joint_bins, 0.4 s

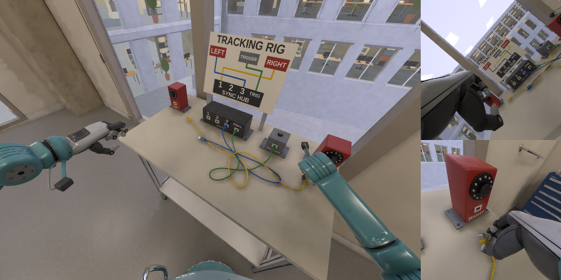R joints 13 35 -18 114 1 -109 128, 427 -387 35, 39 5 -92, -22 -97 -14, 9, tips 16 34 124, 24 59 124, 6 58 125. L joints -11 76 5 126 63 -17 3, 467 291 218, 52 -24 -82, -66 50 -56, 16, tips 17 -25 107, 17 -68 108, 6 -43 74. Torso joints 363. Base. Head 0 46. Camera 130 0 570, 70 0 -72, 0 -100 0

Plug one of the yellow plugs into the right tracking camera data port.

133 132 106 121 111 131 124 0 126 123 130 128 130 130 128 131 129 129 128 127 128 128 128 128 43 128 128 128 128 128 128 128 128 128 129 128 128 128 128 128
